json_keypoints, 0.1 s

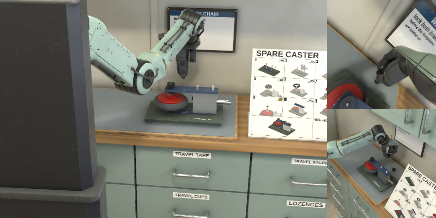R 772 -254 1036, 1 -1 -100, 100 9 1, 19, tips 20 37 148, 30 75 149, 8 76 150, -14 50 70. Base. Camera -1099 -354 1788, 90 8 -43, 9 -100 0
{"arm": {"points": [770.8, -252.8, 1155.8, 752.3, -255.4, 1035.6, 790.9, -251.7, 1035.9], "thumb": [19.6, 37.4, 148.4], "index": [30.2, 74.5, 149.3], "middle": [7.6, 75.9, 149.7], "ring": [-13.5, 49.9, 70.1]}, "base": [0.0, 0.0, 0.000]}

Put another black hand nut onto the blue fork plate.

{"arm": {"points": [750.4, -266.4, 1189.9, 738.8, -269.5, 1069.9, 762.0, -264.0, 1069.9], "thumb": [20.5, 48.6, 145.4], "index": [29.4, 69.6, 147.8], "middle": [7.4, 69.9, 147.7], "ring": [-13.5, 50.2, 69.0]}}
